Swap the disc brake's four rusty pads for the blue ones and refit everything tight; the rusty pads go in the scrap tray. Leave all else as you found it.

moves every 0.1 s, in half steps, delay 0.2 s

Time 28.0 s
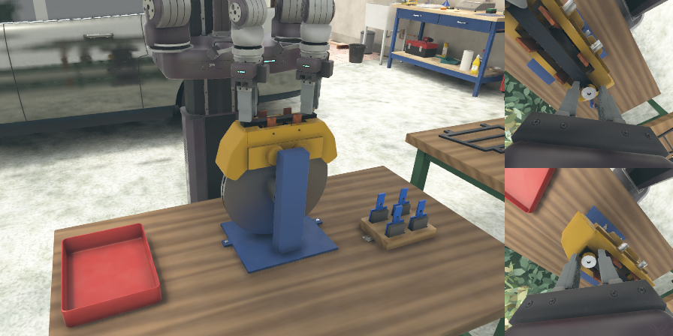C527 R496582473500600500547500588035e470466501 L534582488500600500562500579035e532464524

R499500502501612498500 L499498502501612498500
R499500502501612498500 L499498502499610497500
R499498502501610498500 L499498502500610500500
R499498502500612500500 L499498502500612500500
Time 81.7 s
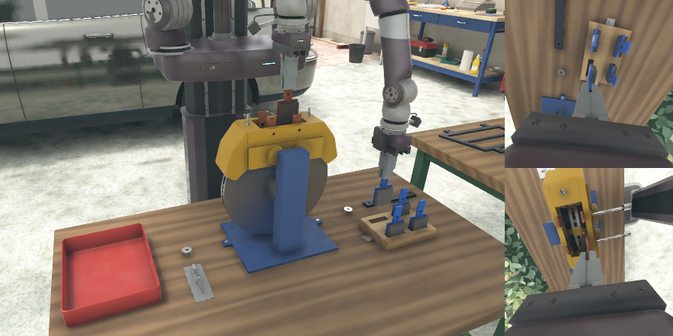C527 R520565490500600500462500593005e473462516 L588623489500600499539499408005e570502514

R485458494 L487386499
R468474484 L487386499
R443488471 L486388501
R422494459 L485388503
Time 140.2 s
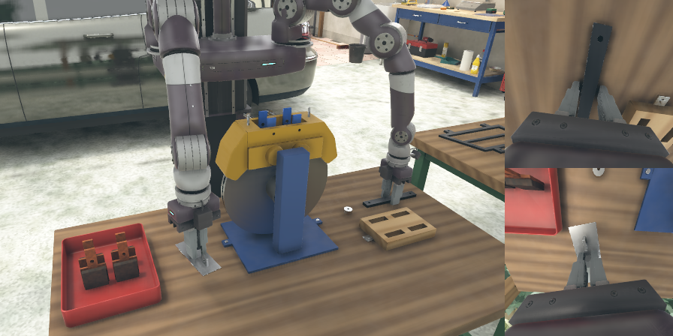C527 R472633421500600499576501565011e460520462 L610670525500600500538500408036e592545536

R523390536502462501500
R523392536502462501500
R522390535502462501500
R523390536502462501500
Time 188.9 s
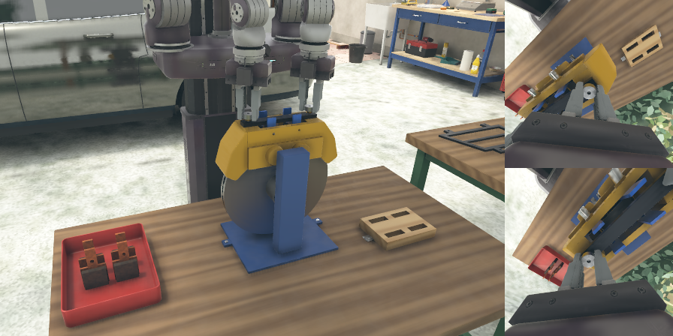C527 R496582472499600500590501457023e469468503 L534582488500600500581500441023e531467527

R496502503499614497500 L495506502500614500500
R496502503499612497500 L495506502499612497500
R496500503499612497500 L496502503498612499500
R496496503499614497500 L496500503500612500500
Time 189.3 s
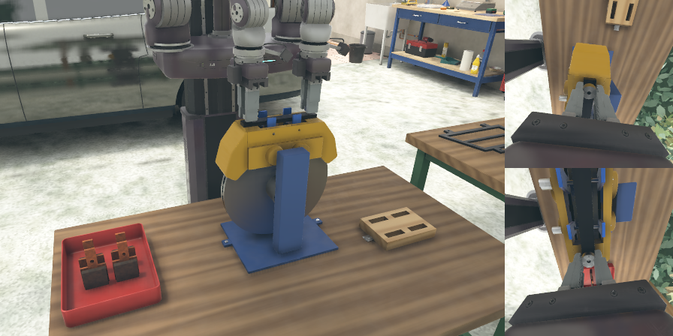C527 R496582472499600500519501402023e469468503 L534582488500600500501500400023e531467528

R498494503499614497500 L496496503500614500500
R496490503499604497500 L496494503498606499500
R496490503499566497500 L497494501498568499500
R496490503499526497500 L496494500500526500500
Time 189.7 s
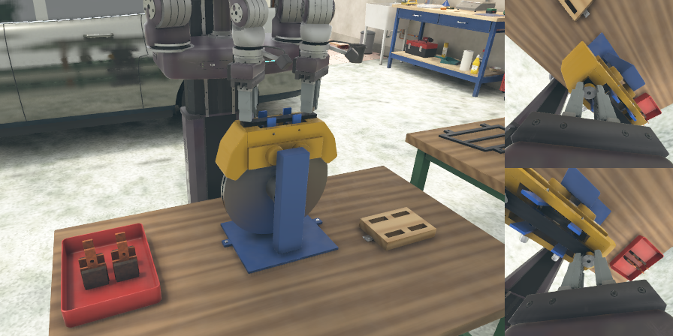C527 R496582473499600501451500413023e468468503 L534582488499600500436500423023e531466528

hold
hold
R497492501500500500512 L497496501498500499512
R497494501500492500500 L498498499498492499500
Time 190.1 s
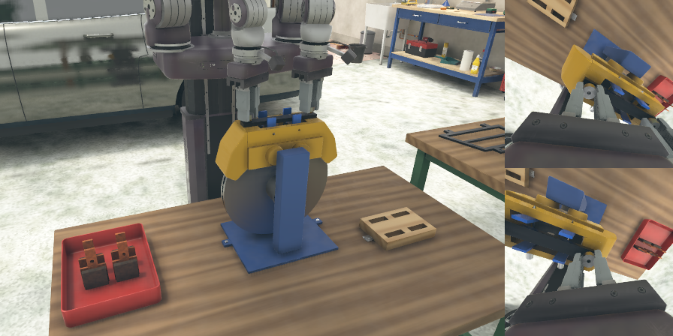C527 R496582473500600500441500419023e468468503 L534582488499600500428500431023e531466528

R497496501500454500500 L498498499500454500500
R499502502500412500500 L499500502500414500500
R502502501500392500500 L500502500500392500500
R502500501500390500500 L500500500499390502500
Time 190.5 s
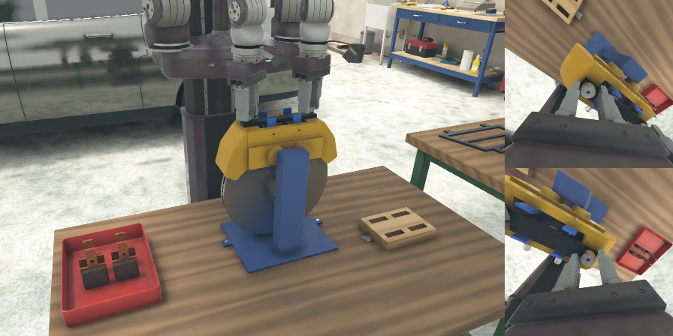C527 R496582473500600501471500404035e468467503 L533581488500600500454500411035e531466528

R499498502498388499500 L499498502499388502500
R498498503498388499500 L500498504500388500500
R498498503499390502500 L498498503500390500500
R499498502499390502500 L499500502500390500500
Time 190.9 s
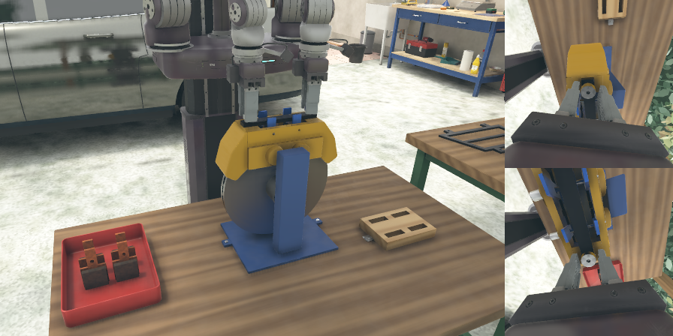C527 R496582472500600500550500414035e468467503 L533582488500600499534499406035e531466528

R499500502499390502500 L499500502500388500500
R499500502500388500500 L499498502499388502500
R499498502500388500500 L499498502499388502500
R499498502499388502500 L500498504499388502500
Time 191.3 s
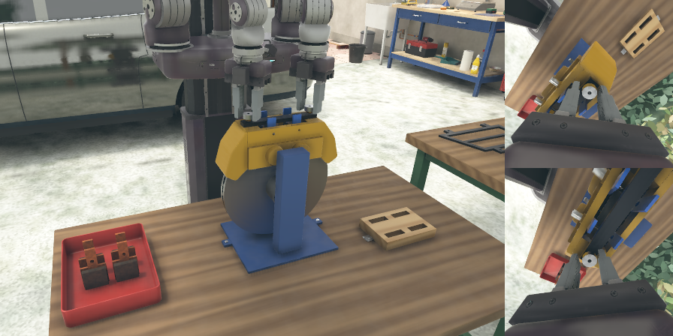C527 R496582472500600500597500478035e469467503 L533582488501600500592499461035e531466527

R499498502499388502500 L500498504500388500500
R499498502500388500500 L499498502500388500500
R499498502500388500500 L499500502499388502500
R499498502497388501500 L499500502499388502500
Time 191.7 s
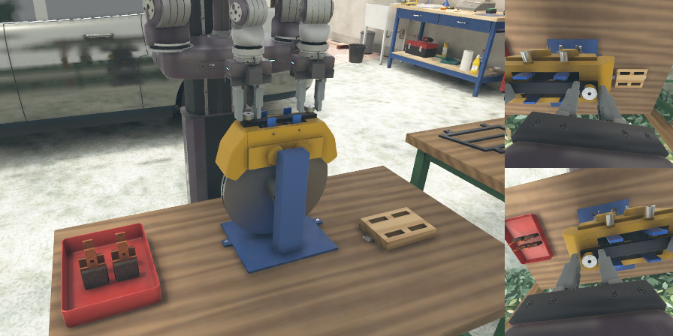C527 R496582473500600500583500556035e469467503 L533582488501600500591499540035e531466527

R499498502497390501500 L499498502500390500500
R499498502499390502500 L499498502500390500500
R499498502499388502500 L499498502499388502500
R499500502500388500500 L499498502499390502500
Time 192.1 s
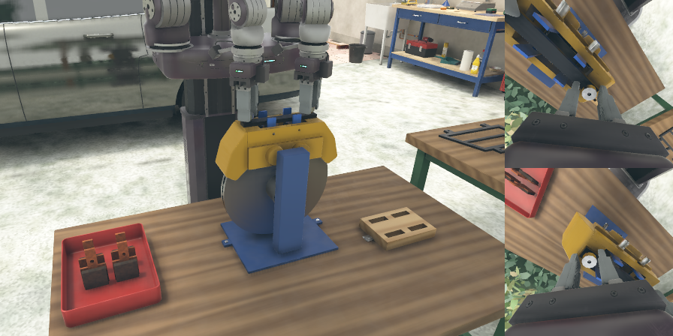C527 R496582472500600500515500599035e469467503 L533582488501600501532499595035e531467527

R499500502500390500500 L499498502500390500500
R499498502499390502500 L499498502500388500500
R499498502499388502500 L499498502500388500500
R501498503499388502500 L499498502499390502500
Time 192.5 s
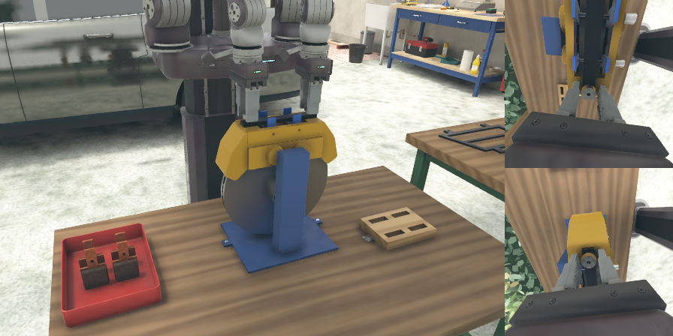C527 R496582472500600500438500578035e469467503 L533582488500600501452499588035e531467527

R501498503498388499500 L499498502497388501500e501504507
R499500502498396499500 L499498502500396500500
R496498503500436500500 L498498503500436500500
R499498502500476500500 L499498502500476500500
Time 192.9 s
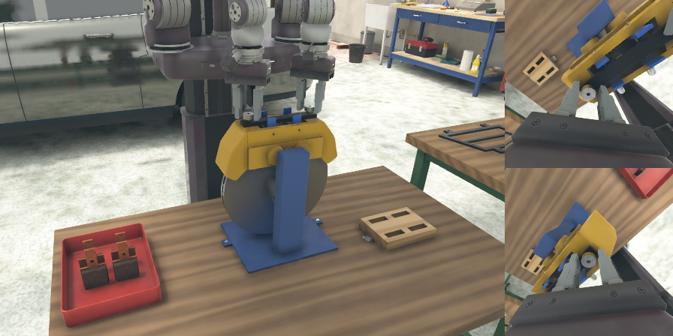C527 R496582472500600500400500509035e468468503 L533582488499600500404499527035e532467528

L499500502
hold
hold
R498498503
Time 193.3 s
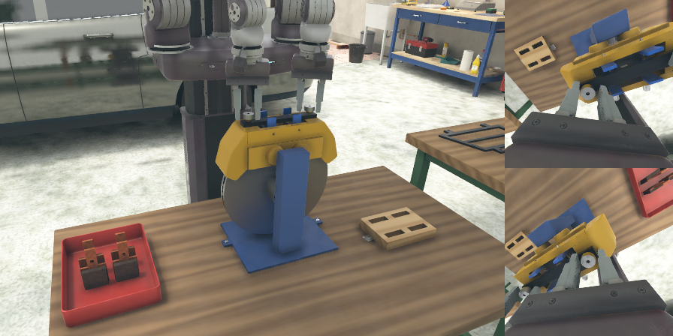C527 R496582472500600500400500498035e468468503 L533582488499600500401499516035e532467528

hold
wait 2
R499498502500500500465 L499498502500500500465
hold
R499498502
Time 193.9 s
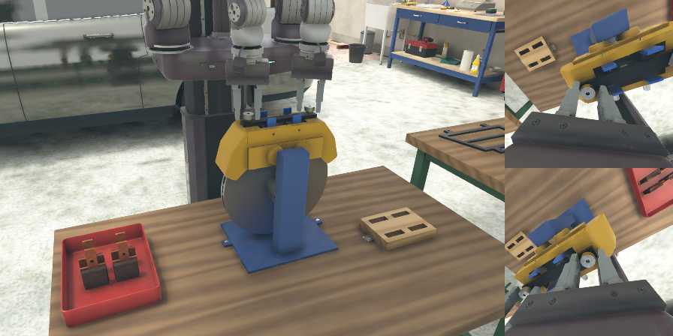C527 R496582472501600500400501498027e468467503 L533582488499600500401499517027e532467528

hold
R498498503500524500500 L495498504500524500500
R498498503500568500500 L495498504501568498500
R498498503500600500500 L495498504501600498500
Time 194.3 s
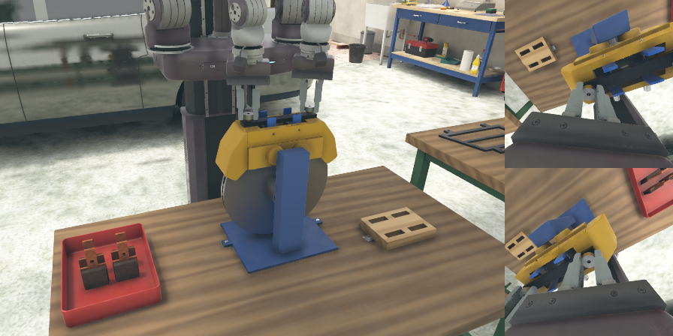C527 R496582472500600500400500500023e468467503 L534582488499600500402499518023e532467528

R498498503501612498500 L497498505500612500500
R498498503501612498500 L498498503500612500500
R498498503501612498500 L498498503500612500500
R498498503501612498500 L498498503500612500500
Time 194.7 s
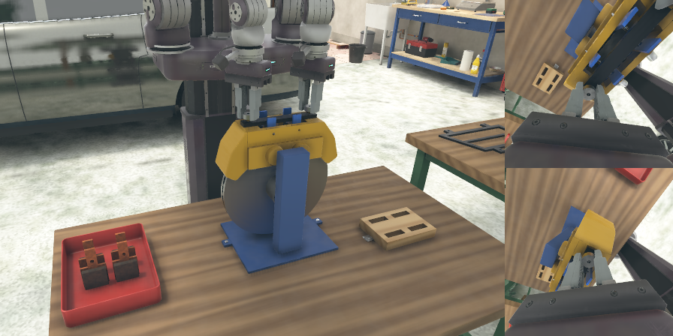C527 R496582472500600500425500566023e468467503 L533582488500600501438499578023e531467528

R499498502501612498500 L499498502500612500500
R499498502501612498500 L499498502500612500500
R499498502501612498500 L499498502499612497500
R499498502501610498500 L498498499499612497500
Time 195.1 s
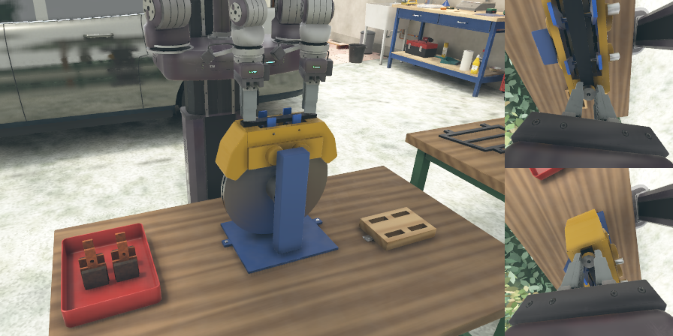C527 R496582472500600499498501600023e469467503 L533582488500600501516499599023e531467528

R499498502501612498500 L498498499500612500500
R499498502501612498500 L498498499500610500500
R497498501501612498500 L498498499498612499500
R497498501502612497500 L497498498498614499500
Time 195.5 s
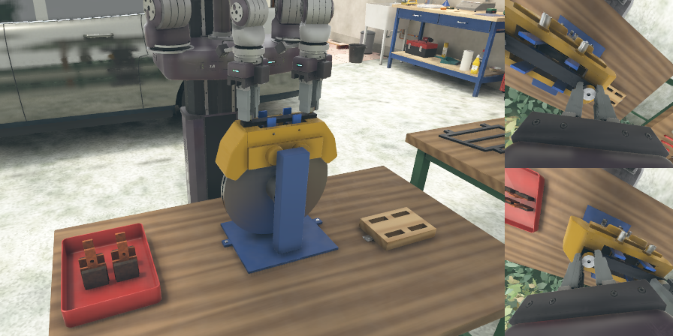C527 R496582473499600499572501570023e469467503 L534582488500600500583500556023e531467528

R497498501500612496500 L497498498499612497500
R497498501499612497500 L495498497498612499500
R497498501499612497500 L495498497498612499500
R497498501499612497500 L495498497498612499500
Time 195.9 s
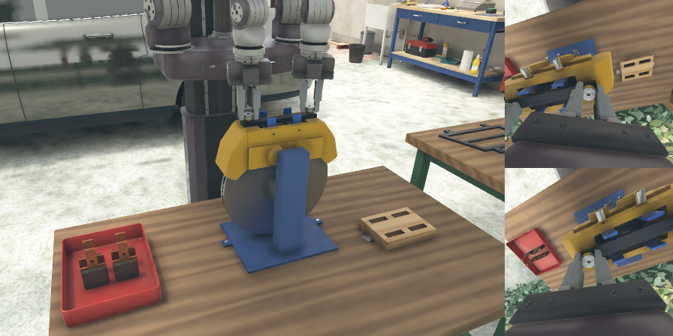C527 R496582473499600500599501484023e469467503 L534582488500600500594500467023e531467528

R497498501499612497500 L494498499498612499500
R497498501499612497500 L492498498498612499500
R497498501499612497500 L492498498498612499500
R497498501499612497500 L491498500498612499500
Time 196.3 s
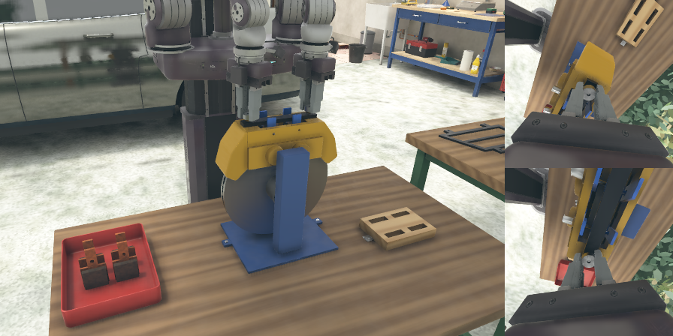C527 R496582473499600500564501423023e469467503 L534582488500600500549500413023e532467528

R497500501499610497500 L491498500498612499500
R496500503499610497500 L491498500498612499500
R496500503499612497500 L492498502500612500500
R496500503499586497500 L492498502500586500500
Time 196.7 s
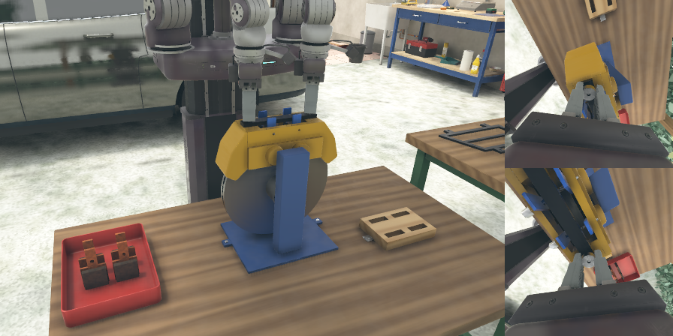C527 R497582472499600501487501401023e469467503 L534582488500600500468500405023e531467527

R496500503498544499500 L492498502499542502500
hold
hold
hold
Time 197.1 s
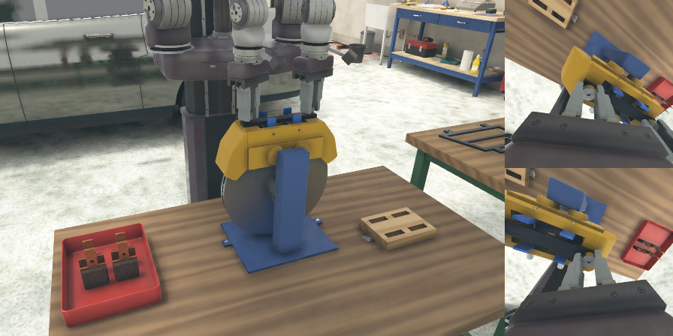C527 R497582472500600500441500420023e469467503 L534582488500600500427500431023e532467528

R496500503500500500512 L492498502500500500512
hold
hold
L499500502
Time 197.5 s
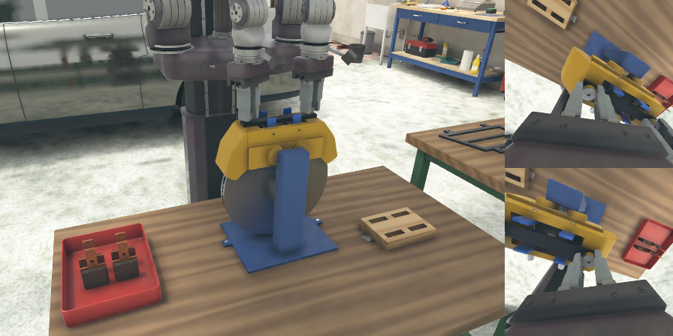C527 R496582473500600500440500420035e469467503 L533582488500600500427500432035e531467527

R500498500500474500500 L502500501499474502500
R500498500500430500500 L502500501499430502500
R499498502500400500500 L499498502500400500500
R498498503500390500500 L498498503500390500500
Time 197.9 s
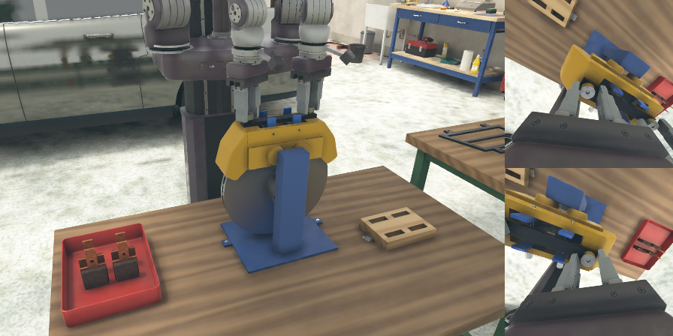C527 R496582472500600500452500412035e469467503 L533582488499600500437500422035e531467527

R499498502498388499500 L498498503500388500500
R499498502497388501500 L499498502500388500500
R499498502499390502500 L499498502500390500500
R501498503499388502500 L499498502499388502500
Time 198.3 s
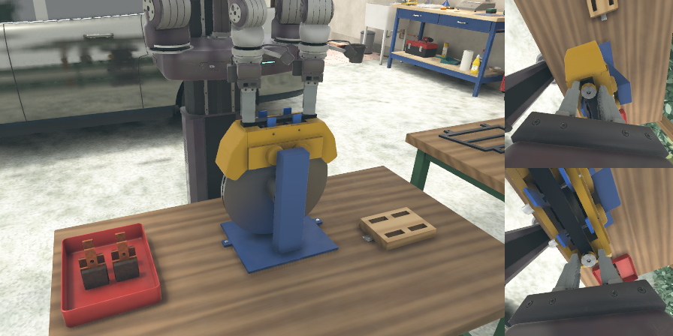C527 R496582472500600500530500405035e469467503 L533582488500600500513500401035e531467527

R499498502500388500500 L499498502499388502500
R499498502500388500500 L499498502500388500500
R499498502499390502500 L499500502500388500500
R499500502499388502500 L499500502500388500500
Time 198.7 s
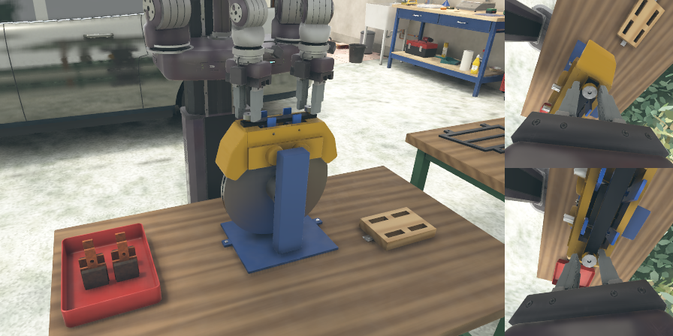C527 R496582472500600500591500458035e469467503 L533582488500600500582500442035e531467527

R499500502499388502500 L501498503499390502500
R499498502500388500500 L499498502499390502500
R499498502500390500500 L499498502500388500500
R499498502499390502500 L499498502500388500500
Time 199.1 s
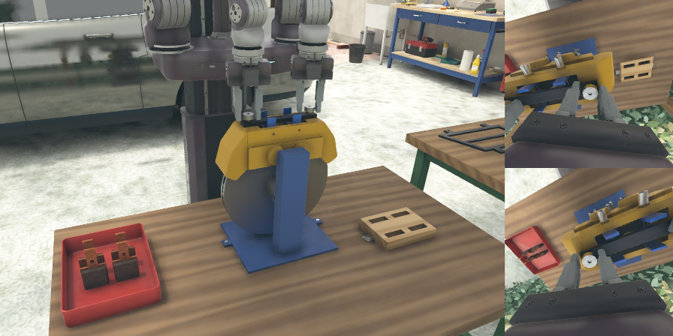C527 R496582472500600500592500538035e469467503 L533582488500600500598500520035e531467527

R499498502499388502500e497504505 L499498502500388500500e501500498
R499498502499388502500 L499498502499388502500
R499498502500390500500 L498500503499390502500
R501498503500388500500 L499498502500388500500
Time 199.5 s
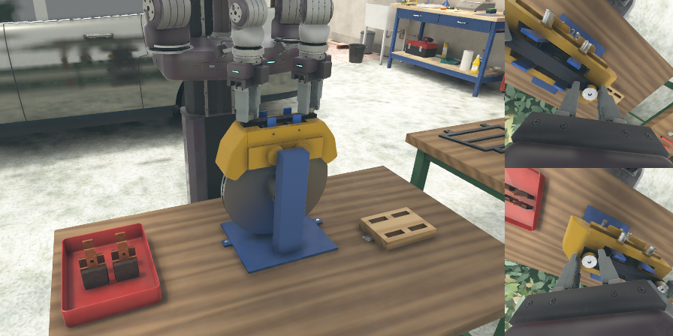C527 R496582472500600500535500594035e468468503 L533582488501600501551499586035e531467527

R499500502497388501500 L501498503500388500500
R499500502497388501500 L499498502500388500500
R498498503499388502500 L498500503499390502500
R499498502500390500500 L499500502499390502500
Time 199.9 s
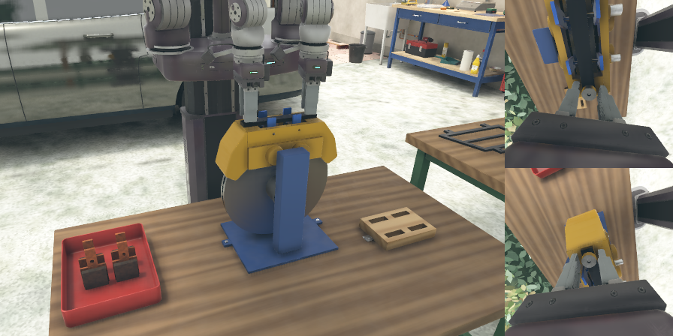C527 R496582472500600500455500589035e468468503 L533582488500600501471499596035e531467527

R499498502500388500500 L499498502500388500500
R499498502499388502500 L499498502500390500500
R499498502499412502500 L499498502500414500500
R501500503500458500500 L499498502500458500500
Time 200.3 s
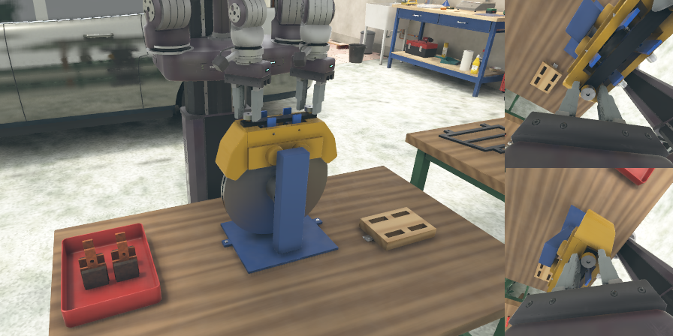C527 R496582472500600500404500527035e468468503 L533582488499600501410499544035e532467527

L499498502500488500500
R499498502
hold
hold
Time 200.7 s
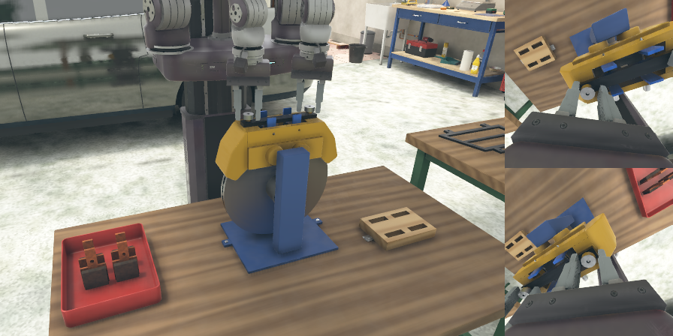C527 R496582472500600501400500498035e469468503 L533582488499600501401499516035e532467527

hold
R498500503
hold
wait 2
R499496502498500499465 L499498502498500499465
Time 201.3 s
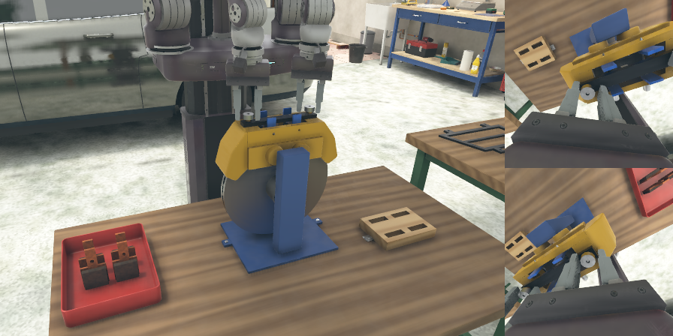C527 R496582473500600500400500499035e469468503 L533582488499600501401499517035e532467527

R500496500498508499500 L501498503498508499500
R496496503500546500500 L500498504500546500500
R496496503501586498500 L497498505501586498500
R496496503501606498500 L497498505501606498500
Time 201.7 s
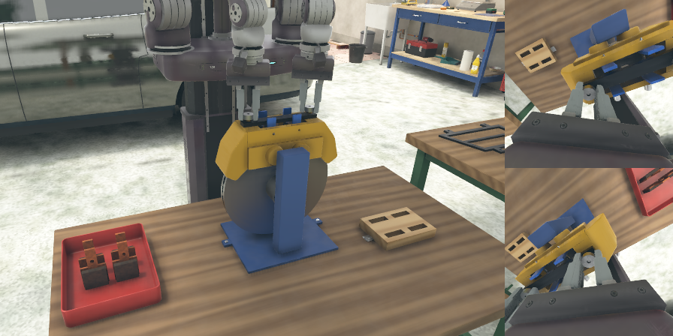C527 R496582472500600500402500521023e468467503 L534582488499600500407500538023e532467527

R496496503500614500500 L498498503501614498500
R496498503500612500500 L500498504501612498500
R497498501501614498500 L500498504501614498500
R497498501501612498500 L501498503501612498500
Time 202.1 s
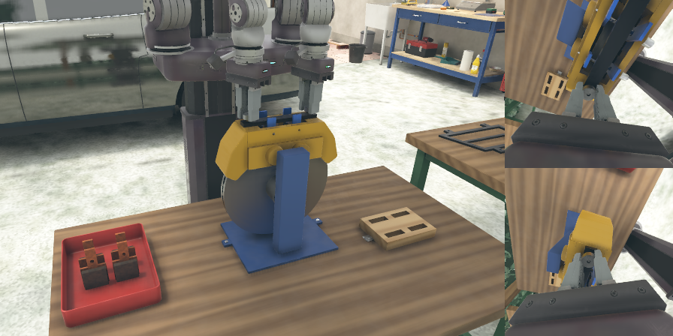C527 R496582472500600500440500580023e469467503 L533582488500600500455500589023e531467527

R497498501501612498500 L501498503501612498500
R497498501500614500500 L501498503501614498500
R497498501501614498500 L500498500501614498500
R497498501501614498500 L500498500499612497500
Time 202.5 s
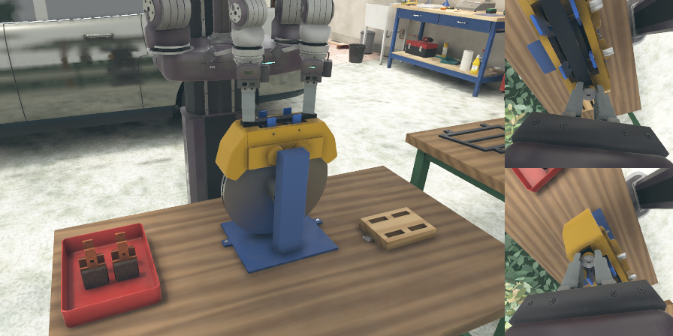C527 R496582472500600499528501596023e469468503 L533582488500600500545500589023e531467527

R497498501501612498500 L500498500499610497500
R497498501501612498500 L499498497499612497500
R497498501501610498500 L499498497499612497500
R497498501501612498500 L499498497499612497500
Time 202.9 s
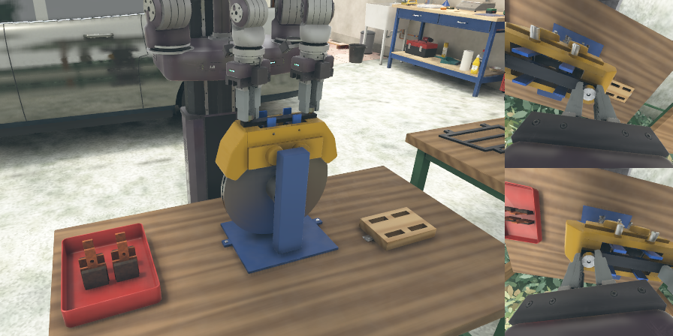C527 R496582473499600499584501554023e469468503 L534582488500600500593500538023e531466527

R497498501502612497500 L497498496499612497500
R497498501502612497500 L497498498499612497500
R497498501501612498500 L495498497498612499500
R497498501499610497500 L495498497498610499500
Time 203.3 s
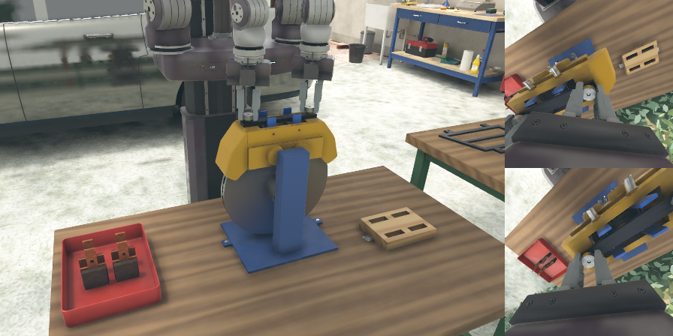C527 R496582473499600500597501474023e469468503 L534582488500600500590500457023e532466527

R497498501499610497500 L495498497498610499500
R497498501499612497500 L494498499498612499500
R497498501499612497500 L494498499498612499500
R497498501499610497500 L493498501498612499500
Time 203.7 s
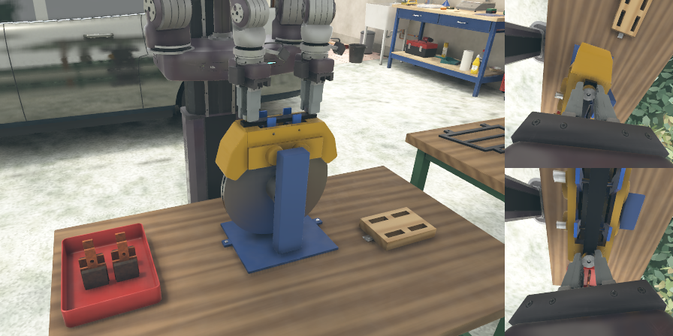C527 R496582473499600501546501411023e469468503 L534582488500600500530500405023e532466527

R496498503499610497500 L493498501498610499500
R496498503499612497500 L493498501498610499500
R496498503499604497500 L492498502500604500500
R496498503501566498500 L494498503500566500500
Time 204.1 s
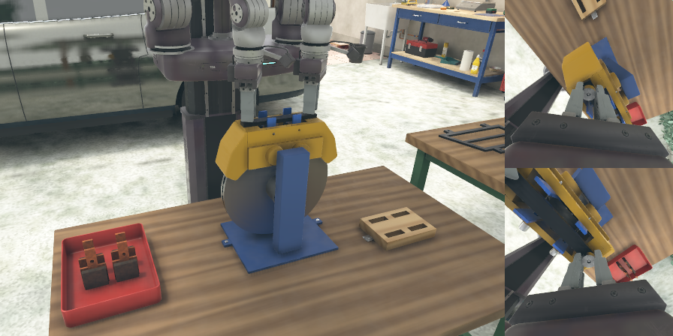C527 R496582472500600500466500406023e469467503 L534582488500600500450500413023e532466527

L494498503499526502500
R496498503500504500500
hold
hold
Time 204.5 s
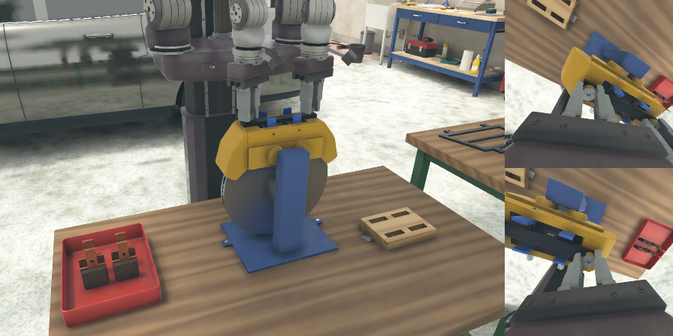C527 R496582472500600500441500420023e469467503 L534582488500600500427500432023e532466527

R496498503500500500512 L494498503500498500512
hold
hold
hold
R500498500500492500500 L499500502499492502500
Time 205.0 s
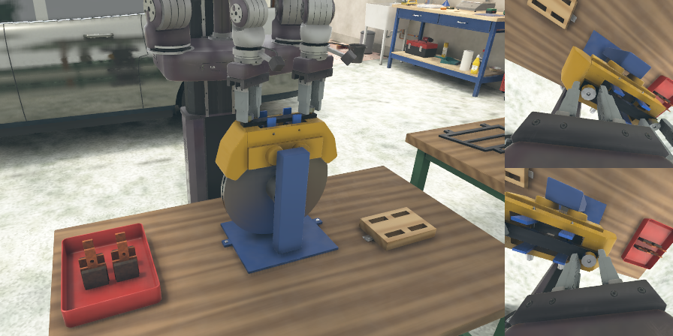C527 R496582473500600500440500420035e469467503 L533582488500600500427500432035e531466527

R500498500500454500500 L502500501499454502500
R499500502500412500500 L501498503500412500500
R499500502500392500500 L498498503500394500500
R499498502500390500500 L496498503500390500500
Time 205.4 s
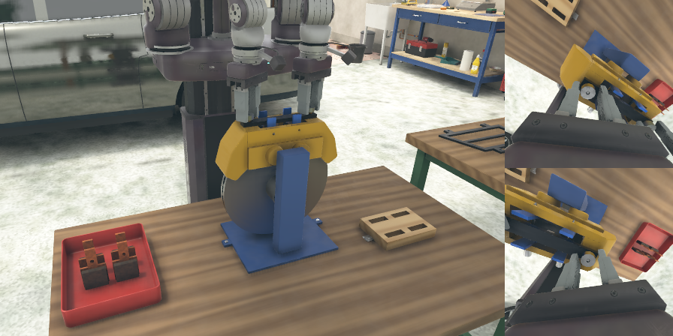C527 R496582472500600501460500408035e469467503 L534582488499600500445499417035e532466527

R499498502498390499500 L499498502500388500500
R499498502497388501500 L499498502499388502500
R498498503499388502500 L499500502499388502500
R500498504499388502500 L501500503500388500500
